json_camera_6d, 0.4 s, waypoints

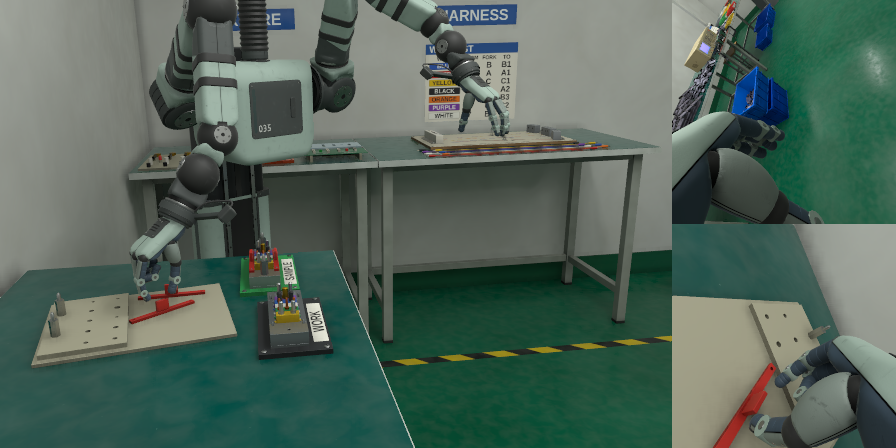R -287 109 1001, 2 96 28, -73 20 -66, 18, tips 13 18 104, 13 61 105, 5 36 63, -8 34 56. L 315 -207 1352, 2 96 28, -66 -19 73, 81, tips 13 10 103, 18 -89 104, 3 -89 105, -11 -90 102. Base. Camera 416, -3 -96 -27
{"right": {"position": [-0.287, 0.109, 1.001], "rotation": [0.686, 0.187, -0.703, -0.727, 0.204, -0.656], "gripper": 0.018, "thumb": [0.013, 0.018, 0.104], "index": [0.013, 0.061, 0.105], "middle": [0.005, 0.036, 0.063], "ring": [-0.008, 0.034, 0.056]}, "left": {"position": [0.315, -0.207, 1.352], "rotation": [-0.753, 0.199, -0.627, -0.657, -0.192, 0.729], "gripper": 0.081, "thumb": [0.013, 0.010, 0.103], "index": [0.018, -0.089, 0.104], "middle": [0.003, -0.089, 0.105], "ring": [-0.011, -0.090, 0.102]}, "base": [0.000, 0.000, 0.000]}

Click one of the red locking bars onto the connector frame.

{"right": {"position": [-0.284, 0.123, 1.003], "rotation": [0.693, 0.180, -0.698, -0.721, 0.212, -0.660], "gripper": 0.019, "thumb": [0.013, 0.018, 0.105], "index": [0.013, 0.061, 0.105], "middle": [0.006, 0.036, 0.063], "ring": [-0.008, 0.035, 0.056]}, "left": {"position": [0.315, -0.207, 1.352], "rotation": [-0.753, 0.199, -0.627, -0.657, -0.191, 0.729], "gripper": 0.081, "thumb": [0.013, 0.010, 0.103], "index": [0.018, -0.089, 0.104], "middle": [0.003, -0.089, 0.105], "ring": [-0.011, -0.090, 0.102]}, "base": [0.000, 0.000, 0.000]}
